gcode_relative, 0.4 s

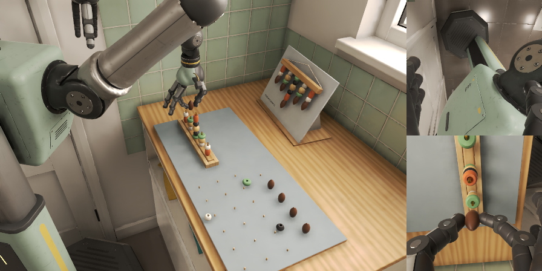R 357 -417 147, -2 2 -100, -57 82 3, 15, tips 0 -20 145, 23 78 145, 0 13 146, -23 82 144. L 227 -169 410, -22 3 -98, -82 -55 17, 126, tips 0 76 145, 23 -74 147, 0 -74 147, -23 -74 147. Camera -516 -632 728, 77 15 -63, 20 -98 1

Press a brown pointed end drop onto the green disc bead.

T1 G91 G1 X0.5 Y1.2 Z-3.1 A0.0 B0.0 C0.0 S0.7
T2 G91 G1 X-0.6 Y-0.2 Z0.1
